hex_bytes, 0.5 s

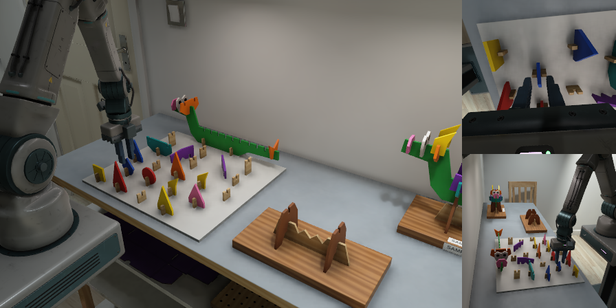R -325 582 1058, 0 100 0, 60 0 80, 24. Base. Camera 653, -1 48 88, 100 2 0

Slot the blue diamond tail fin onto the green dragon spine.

8017FB867800800800C83800800800
